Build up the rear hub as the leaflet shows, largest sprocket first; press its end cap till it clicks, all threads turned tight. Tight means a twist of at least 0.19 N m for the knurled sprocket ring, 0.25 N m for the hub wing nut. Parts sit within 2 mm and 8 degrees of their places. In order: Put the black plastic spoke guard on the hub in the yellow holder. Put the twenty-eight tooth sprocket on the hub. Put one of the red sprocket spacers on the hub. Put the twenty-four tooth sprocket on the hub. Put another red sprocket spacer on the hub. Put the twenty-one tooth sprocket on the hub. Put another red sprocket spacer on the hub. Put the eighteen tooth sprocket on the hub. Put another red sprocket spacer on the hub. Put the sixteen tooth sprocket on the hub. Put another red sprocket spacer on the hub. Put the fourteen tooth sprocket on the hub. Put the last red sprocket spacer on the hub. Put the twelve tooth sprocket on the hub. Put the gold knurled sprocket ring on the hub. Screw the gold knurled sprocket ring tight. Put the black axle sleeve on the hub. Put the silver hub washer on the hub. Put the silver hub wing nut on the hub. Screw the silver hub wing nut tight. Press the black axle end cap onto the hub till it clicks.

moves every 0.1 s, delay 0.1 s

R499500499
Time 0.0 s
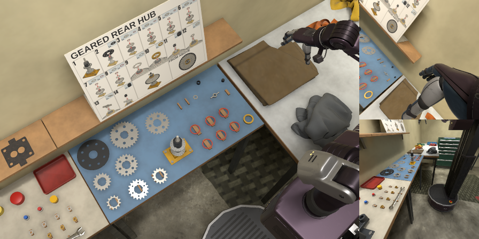C567 R590761420500600500434500575081t513490603i518589604m503590605r489590602l476588586e661745375

hold
R499501499
R499503499
R499505500500501500500
R499508500499501500500
R499510500499501500500
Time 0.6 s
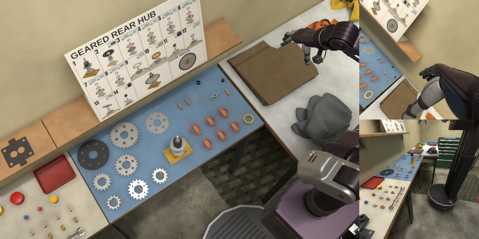C567 R590762420500600500434500575081t513490603i518589604m503590605r489590602l476588586e661745375

R498513500499501500500
R497515499499501500500
R496517498499501501500
R494518498499500501500e499512498
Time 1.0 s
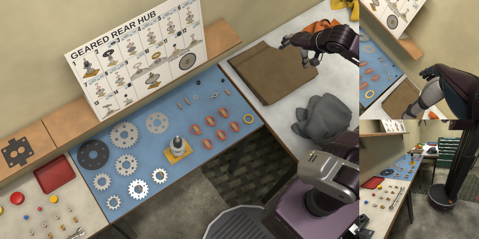C567 R590767420500600498435501576081t513490603i518589604m503590605r489590602l476588586e661746374

R492521496498500501500e497520501
R490522496498499501500e495524502
R487524494498499502500e494519502
R483525492498498502500e494518502
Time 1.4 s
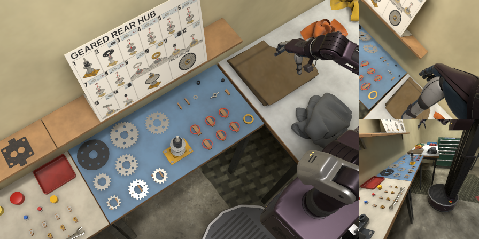C567 R587776419498600496435502576081t513490603i518589604m503590605r489590602l476588586e660753374

R480526489498497502500e493518503
R477524488498495502500e492517504
R474524486498494502500e488518506
R471523483498493503500e487518506
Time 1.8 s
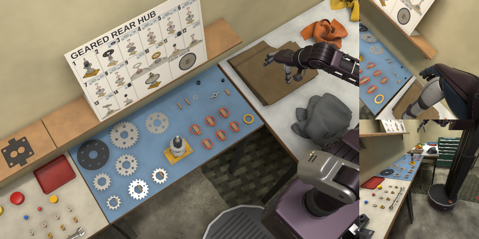C567 R580786415496600492432503573081t513490603i518589604m503590605r489590602l476588586e657759376

R468522481498492503500
R467521479499492503500e485514508
R466519477500491502500e483511510
R466516475500490502500e482508511
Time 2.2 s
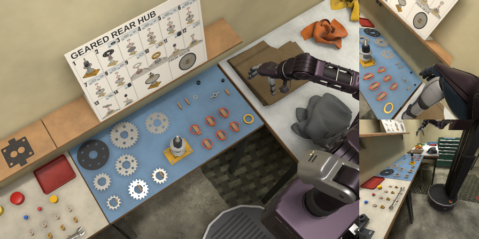C567 R567796408493599490424502565081t513490603i518589604m503590605r489590602l476588586e651766380

R467514474500489502500e481505511
R469513472501488501500e482503511
R472511472502488501500e482499511
R475509473502488501500e482497511
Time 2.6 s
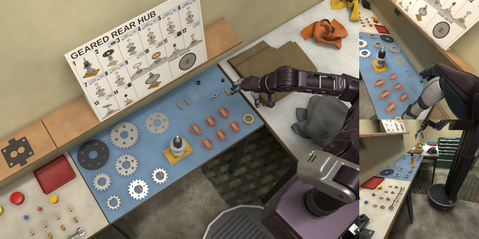C567 R553802397493599489415500552081t513490603i518589604m503590605r489590602l476588586e643769385

R478508474502489500500e482496511
R481508475502489500500e483493511
R484507477503489499500e484492510
R487507479503490499500e485492509
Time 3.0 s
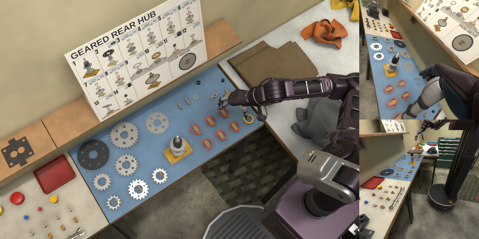C567 R544806387495599492407498537081t513490603i518589604m503590605r489590602l476588586e635767389

R490506481503491499500e487492508
R493506483503492499500e490491507
R495505486503493499500e491490506
R496504488503494498500e491493505
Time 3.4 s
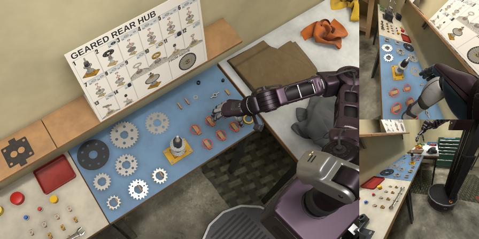C567 R539809379497600496403498524081t513490603i518589604m503590605r489590602l476588586e628764393

R497503490502495498500e493494504
R498503492501496499500e495494503
R499502494501497499500e498494503
R500501496501498499500e498495502
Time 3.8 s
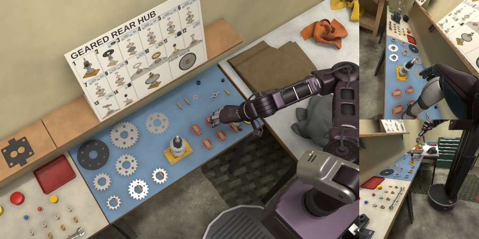C567 R538811376499600499401500517081t513490603i518589604m503590605r489590602l476588586e625761395

R500500498501499500500e499498500
hold
hold
hold
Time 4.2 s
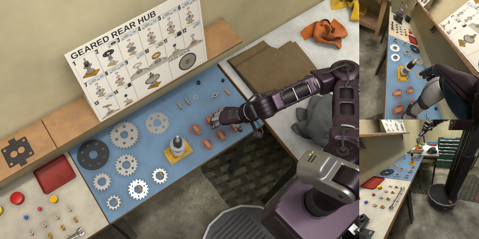C567 R538811375500600500401500515081t513490603i518589604m503590605r489590602l476588586e624760395

hold
R499500498
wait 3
B501502500
B505510500
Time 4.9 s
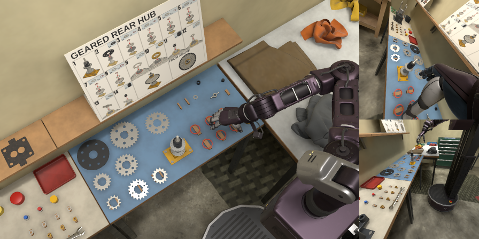C567 R538811375500600500401500515081t513490603i518589604m503590605r489590602l476588586e624761395

B510521500
B516532500
B521542501
B525550501
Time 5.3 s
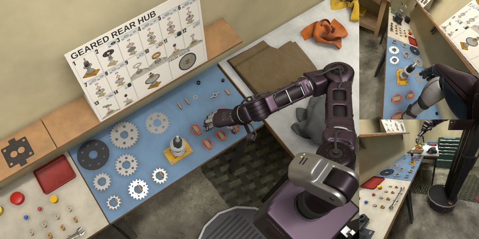C567 R530811372499600500401499515081t513490603i518589604m503590605r489590602l476588586e615761393

B527554501
B529557501
B529558501
B527556500
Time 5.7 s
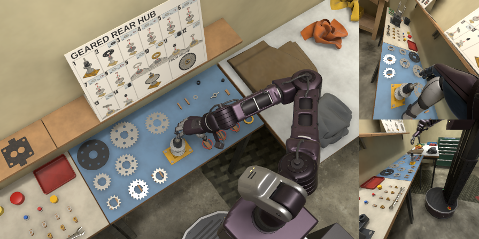C567 R505811365500600500401500515081t513490603i518589604m503590605r489590602l476588586e591761387

B524550500
B521542501
B517533501
B511522500
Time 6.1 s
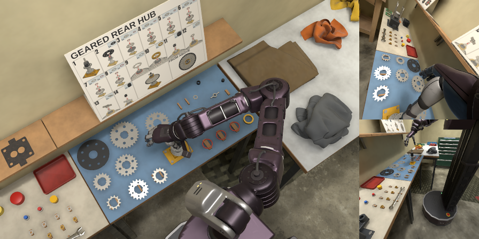C567 R481811359500600500401500514081t513490603i518589604m503590605r489590602l476588586e568760380

B505511500
hold
hold
hold
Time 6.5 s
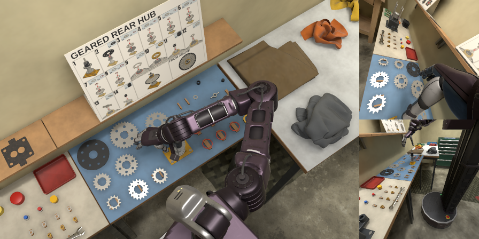C567 R475811357500600500401500514081t513490603i518589604m503590605r489590602l476588586e561760378

hold
hold
hold
Ri499500500m500489500r500496501
